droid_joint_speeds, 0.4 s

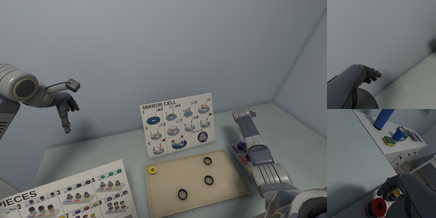R joints 46 54 -38 39 -1 -108 122, 426 -567 66, -1 -1 -100, -86 -51 1, 43, tips 15 18 124, 24 75 125, 6 76 125, -10 40 66, -22 39 58. L joints 39 77 -52 92 51 -99 34, 568 210 364, 0 0 -100, -100 0 0, 96, tips 15 12 123, 21 -106 124, 4 -106 125, -13 -107 122, -28 -104 102. Torso joints 683. Base. Camera 119 -21 715, 75 -19 -63, -24 -97 0

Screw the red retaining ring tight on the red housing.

[0.79, -0.56, -0.62, 1.27, -0.19, 0.65, -1.57, 0.55, 0.000, 0.000, 0.000, 0.000, 0.000, 0.000, 0.000, 0.000, 0.000, 0.000, 0.000, 0.000, 0.000, 0.000, 0.000, 0.00, 0.00, 0.00, -0.01, 0.00, 0.00, 0.00, 0.00, 0.000, 0.000, 0.000, 0.000, 0.000, 0.000, 0.000, 0.000, 0.000, 0.000, 0.000, 0.000, 0.000, 0.000, 0.000, 0.001, 0.000, 0.000, 0.000]
